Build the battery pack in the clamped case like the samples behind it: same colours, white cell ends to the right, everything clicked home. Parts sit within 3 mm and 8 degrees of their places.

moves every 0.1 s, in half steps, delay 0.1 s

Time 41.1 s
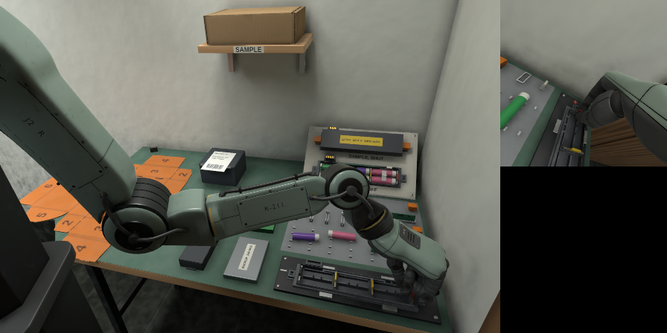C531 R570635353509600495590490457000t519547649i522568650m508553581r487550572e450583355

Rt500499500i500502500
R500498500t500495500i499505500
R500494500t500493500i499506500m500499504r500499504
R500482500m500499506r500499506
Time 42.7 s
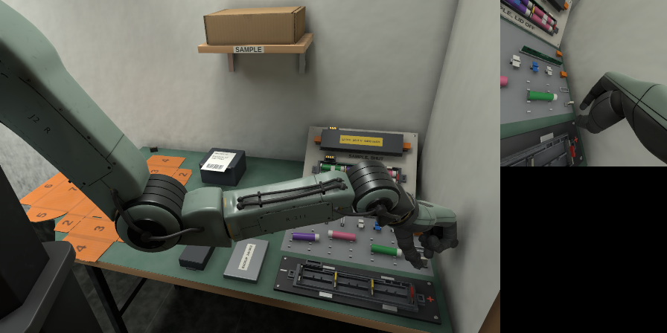C531 R581628369526596486578488561005t519539649i521574650m508552589r487548579e460579352

R520504528487442499500
R522508526487442496500
R516516521491456497500
R507522513494474500500
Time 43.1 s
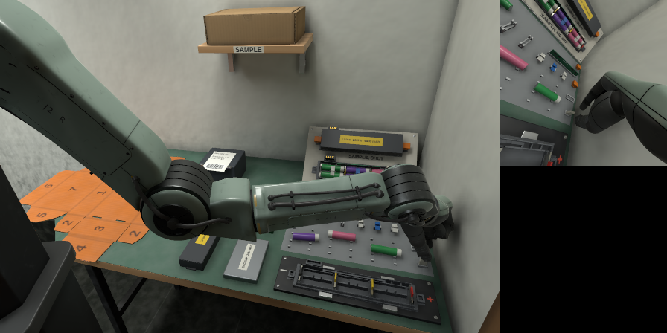C531 R586630375533594489547494588005t519539649i521574650m508552589r487548579e471572351

R503516506497488500500
R500506500500496500500
hold
hold
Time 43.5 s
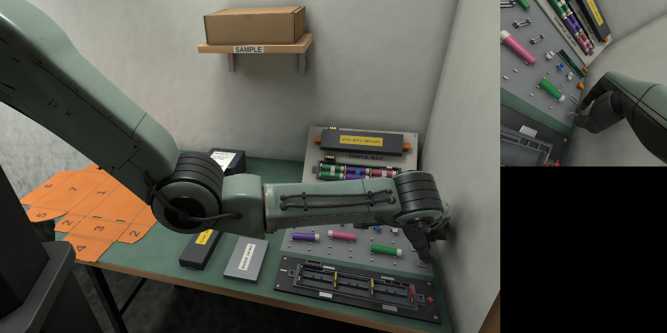C531 R586632376533594490541495591005t519539649i521574650m508552589r487548579e473570351

R500504500
R497510500
R497514500
R499518499
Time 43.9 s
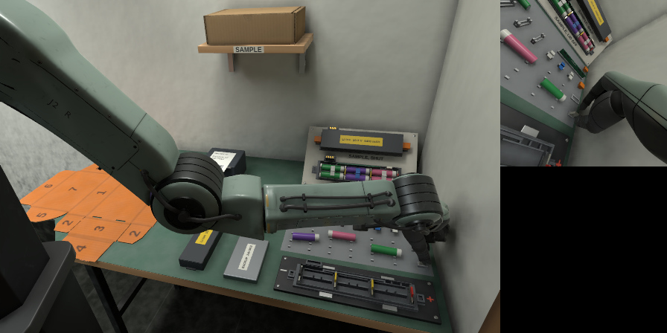C531 R586634376533594490542495591005t519539649i521574650m508552589r487548579e473570351

R500518500
R500516500
hold
hold
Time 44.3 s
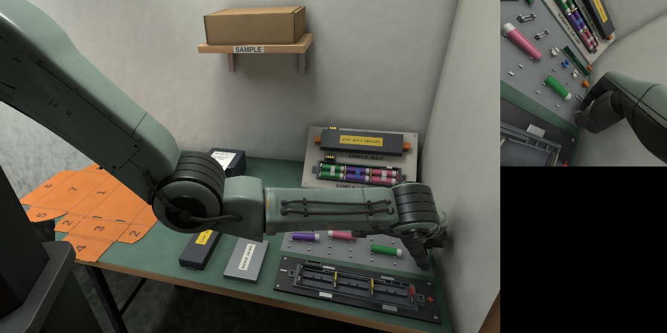C531 R586638376533594490542495591005t519539649i521574650m508552589r487548579e474570351

hold
R500500500
Rt500502500i500497500
Rt500505500i500494500
Rt500505500i501494500
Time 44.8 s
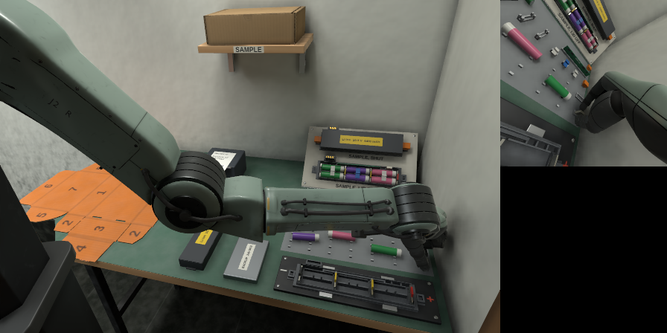C531 R586638376533594490542495591002t519541649i521572651m508552589r487548579e474570351

Rt500505500i501493500
Rt500505500i501494500
Rt500505500i501494500
Rt500502499
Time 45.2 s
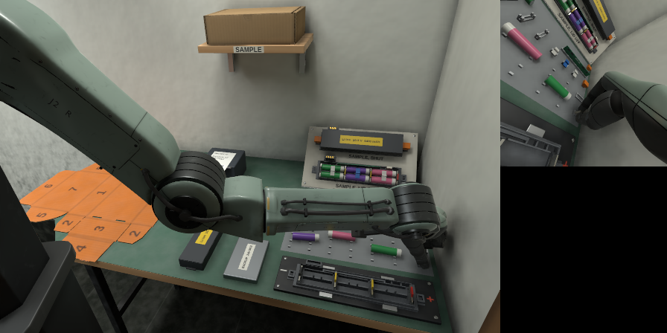C531 R586638376533594490542495591000t519545649i522566651m508552589r487548579e474570351

Rt501505498i501493497m500500498r500500498
R500500500m500500496r500500496
R500492500t501507498i500496498
R499482499t501507498m500500496r500500496
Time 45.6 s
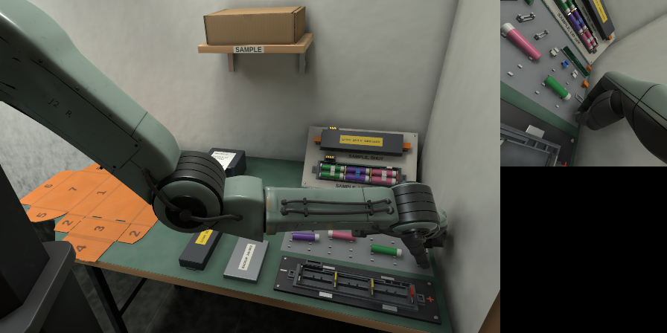C531 R586637376533594490542495591000t519543649i522563650m508552586r487548576e474570351

R499470499m500500496r500500497
R496462496
R480458486501500499500i500498499m500501497r500501498
R458460471
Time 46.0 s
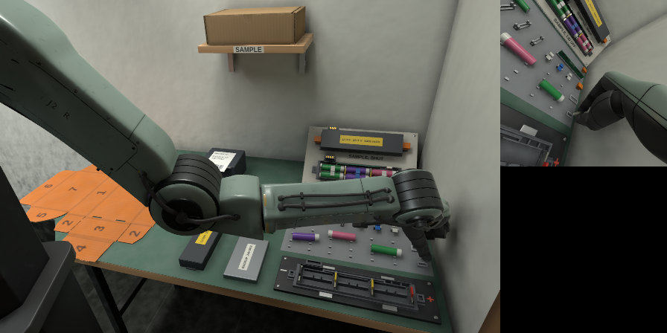C531 R584629374534594490542494591000t519543649i522562650m508552582r487549573e470572350

R434474453504498498500
R418492444
R428510451503498500500
R450520466503498500500r499501499
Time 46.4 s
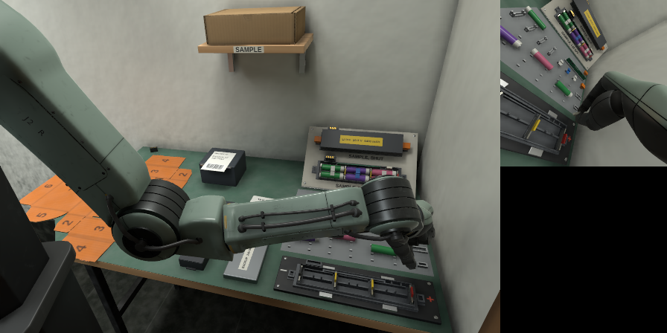C531 R569626364535593493540491591000t519543649i522562650m508553581r487549572e456581346

R476526482
R494524494
R499518499
R500512500
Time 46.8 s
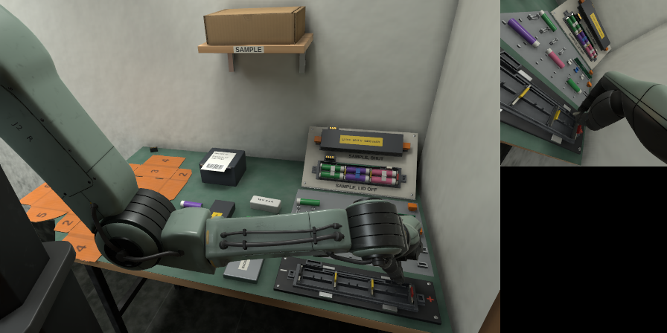C531 R566631361535593494540491591000t519543649i522562650m508553581r486550571e452582346

hold
R500502500
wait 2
R499502501497504500500
R500502506494508500500
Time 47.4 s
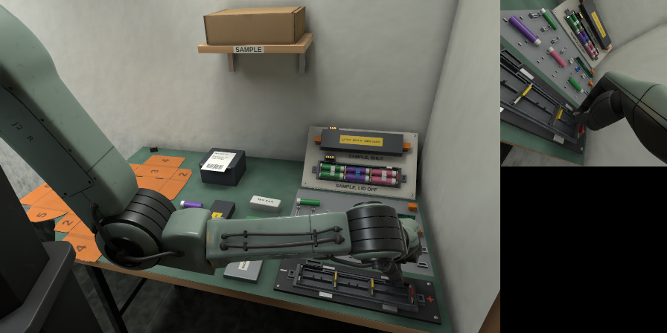C531 R566632361535593493540491591000t519543649i522562650m508553581r486550571e452582346

R502502507494508500500
R502502504494506500500
R501504501
R500508500499502499500
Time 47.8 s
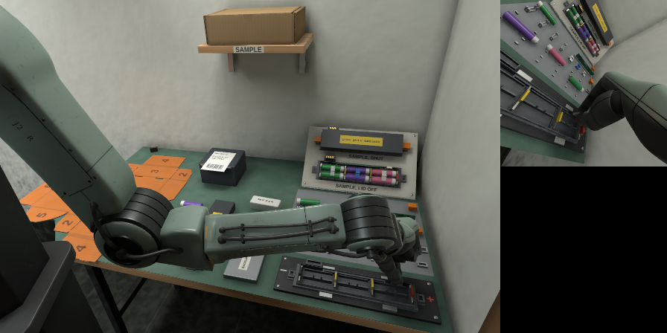C531 R566633362534593488545495589000t519543649i522562650m508553581r486550571e451582347

hold
hold
hold
hold
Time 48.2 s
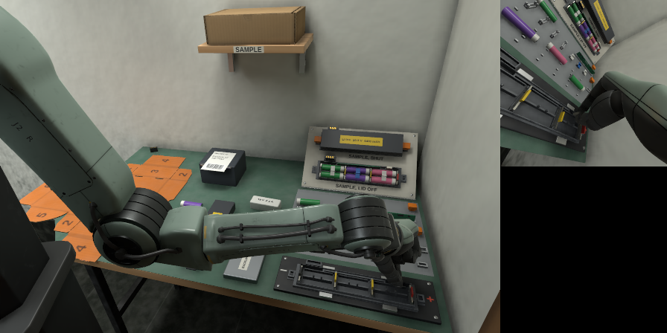C531 R566634362535593487546495589000t519543649i522562650m508553581r486550571e451583347

R500502500t501504499i500499500
R500504500t500501500i500501500
Rt500499500
Ri500501500
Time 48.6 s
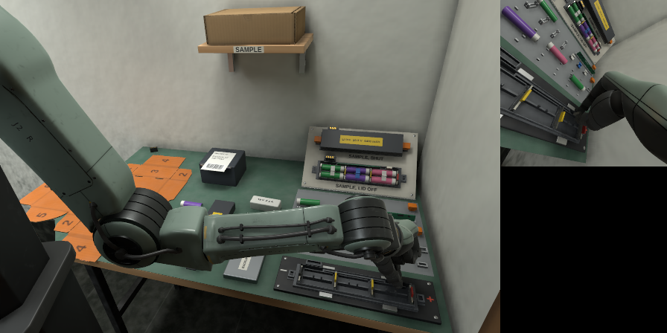C531 R566634362535593487546495589000t519542650i522563650m508553581r486550571e451583347

R500500500t500499500
Ri499504501
R500498500t501497499i499508501
R500494500t501494499i498516500m500499504r500499504
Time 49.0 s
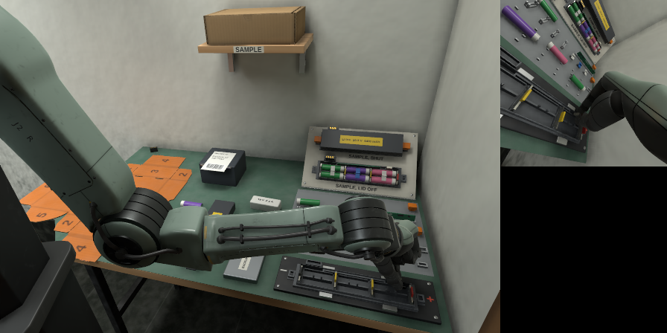C531 R566634362535593487546495589000t519539650i522562650m508553581r486550571e451583347

R500482500t500491499i497522500m500499506r500499506
R497474506500498503500t500490500i498515499m500500507r500499506
R489474531506496514500t500494500i499506499m500499504r501499504
R480476561512494525500t500498500m499500503r501499503
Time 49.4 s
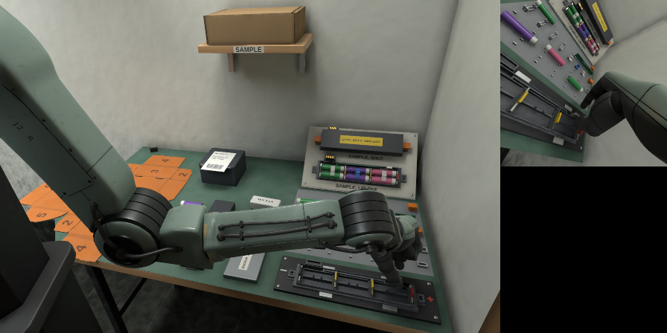C531 R565630363533594488545496589018t519530649i520582651m508552587r486549577e452582348

R472484587513490535500t500501500
R465496600516488541500t500503500r500500501
R465500603518488542500t500503500
R468502600518488542500
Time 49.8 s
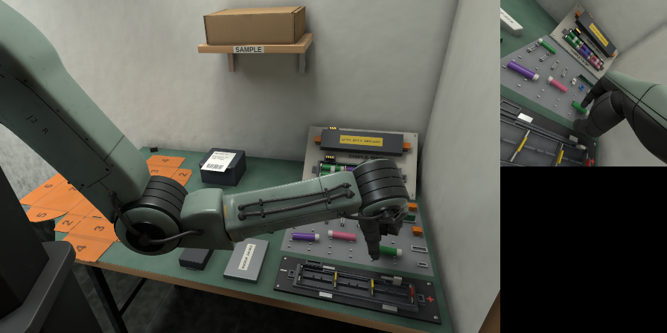C531 R558628384507600500539497592016t520530649i520580650m508552589r487548580e462577352

R475518578513492532500
R483534550510494521500
R491530521
R499514504
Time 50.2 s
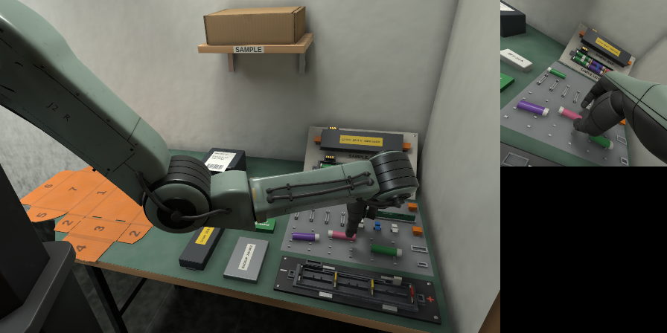C531 R552633399485599508534497594015t520532649i520581650m508552589r487548580e469573356

hold
hold
hold
R492506500
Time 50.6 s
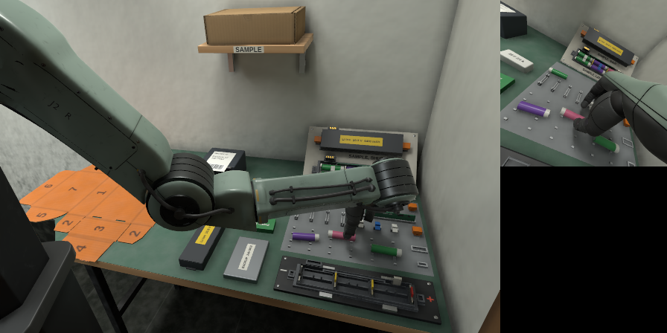C531 R552634399486599509534496594015t520532649i520581650m508552589r487548580e469573356

R484514502
R489518500
R497518500
R500518500
